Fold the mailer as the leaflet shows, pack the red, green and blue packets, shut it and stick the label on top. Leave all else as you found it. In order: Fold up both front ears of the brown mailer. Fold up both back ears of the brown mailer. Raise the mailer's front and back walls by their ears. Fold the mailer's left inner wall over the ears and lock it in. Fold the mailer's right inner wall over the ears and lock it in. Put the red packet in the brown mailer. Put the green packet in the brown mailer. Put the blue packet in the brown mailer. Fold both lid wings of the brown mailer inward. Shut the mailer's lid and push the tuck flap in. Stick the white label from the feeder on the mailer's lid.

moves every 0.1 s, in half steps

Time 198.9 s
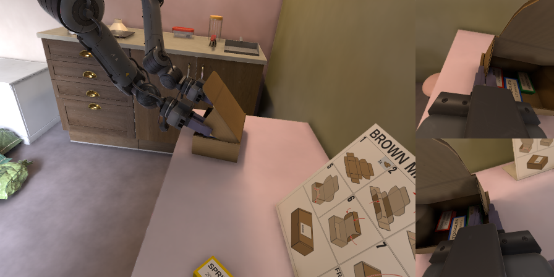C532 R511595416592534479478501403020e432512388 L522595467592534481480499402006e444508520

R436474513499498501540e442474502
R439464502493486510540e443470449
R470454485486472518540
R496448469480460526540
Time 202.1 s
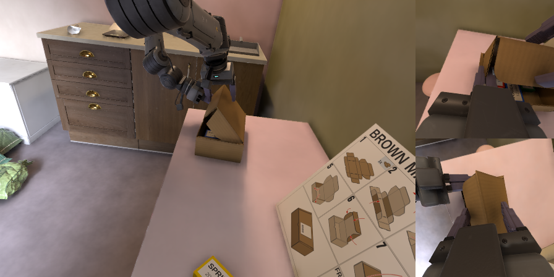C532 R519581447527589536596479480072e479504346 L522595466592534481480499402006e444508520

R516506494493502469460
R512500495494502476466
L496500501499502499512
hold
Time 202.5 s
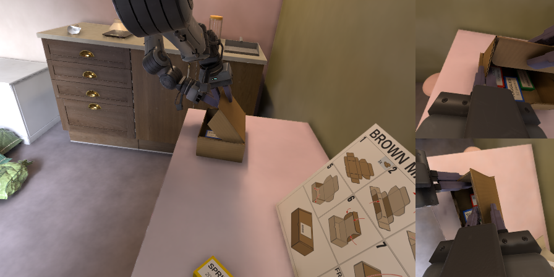C532 R522581446541585533591464481025e481504346 L522595466592534481480499402006e444508520

L500500500
hold
hold
hold
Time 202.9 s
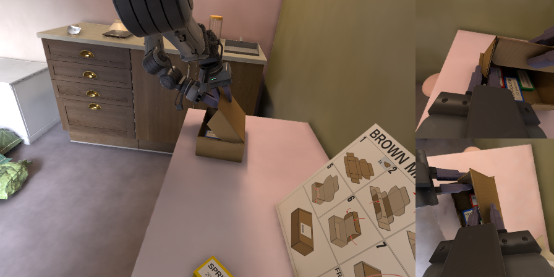C532 R522581446541585532591463481025e480504346 L522595466592534481480499402018e444508520

L500500500
hold
R496504501500500500504 L497498500
R486512505499500493500 L474490505
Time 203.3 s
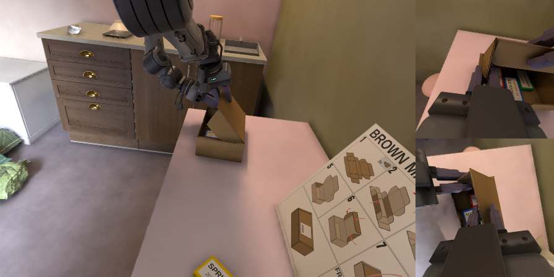C532 R521582446543585532590462481025e480504346 L521594466592534481480499402018e444508520

R474524507498500483509 L449482512500500503500
R467532509495500477500e500520538 L441476519500502506500
R469532507495500477500e495522542 L452474528497504511500
R486520505498500483500 L478470542492508527500
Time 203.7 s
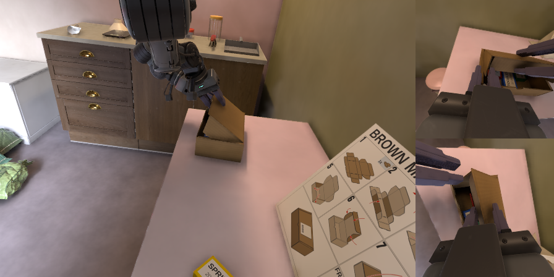C532 R516588447556578530583447483035e480507353 L510589471589541478478495403018e437502529

R493508504 L499466552490514542500
L510462558488518549500
R500502503 L512460557487520550500
L505470538491514535500
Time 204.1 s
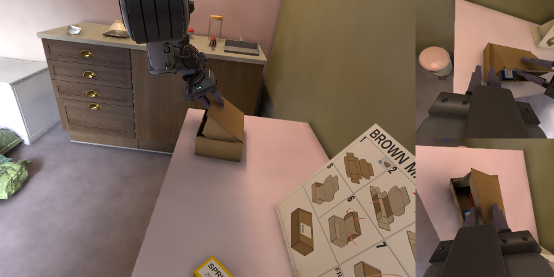C532 R515588448557577529582446483035e480508354 L512581484566566464470478407018e443488560

hold
hold
hold
R494512503499500493500
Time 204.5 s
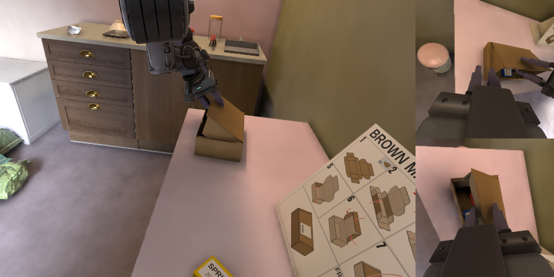C532 R515588448557577530582446483035e479508354 L512580484564568463470477407018e445486565

R489524502498500486506 L500500500500500500500
R486528502496500484500
R487526504498500489518
R490520504504500513500
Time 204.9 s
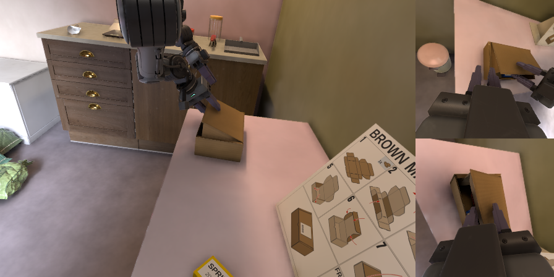C532 R512594449564572529577438484040e476512361 L512580484563568463470477407018e445486565

R491510502508500539500
R500500500509500549500
R499500501511500550504 L503500500
R496500501511500550500
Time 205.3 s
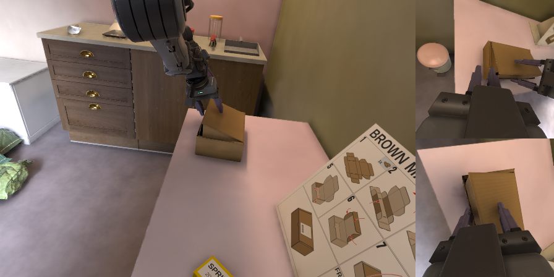C532 R512594449536587534593469480058e478507351 L512580484564568463470477407018e445486565

R494500500509500549500e506490483
R493500498509500549503e524494500
R493504498511500550500
R493510498509500549500
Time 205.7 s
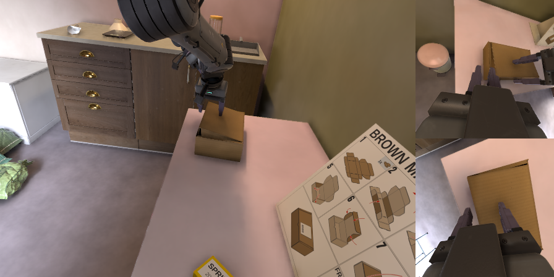C532 R511594449505591541598505479061e482506350 L512580484564568463470477407018e445486565

R493518498506500536500
R497520500503500519500
R497514500501500507500
R497506500
